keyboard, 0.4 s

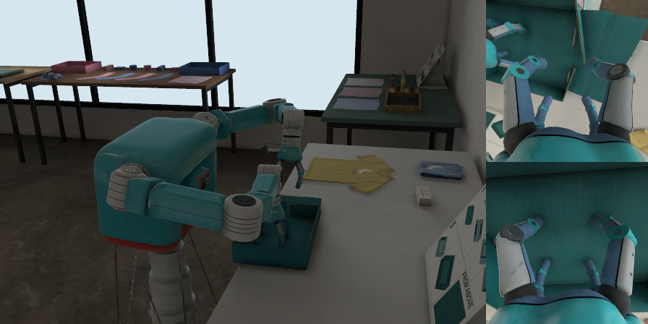R 57 766 1333, 1 100 0, 89 0 45, 92, tips 0 -53 123, 53 0 123, 0 53 123, -53 0 123. L 125 656 1516, -10 97 -24, -60 13 79, 79, tips 0 46 123, 46 0 124, 0 -46 123, -46 0 123. Base. Camera 781, -1 35 94, 100 4 0

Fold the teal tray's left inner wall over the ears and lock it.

R> x1 L> d3 f1 w8 k1 q14 j7
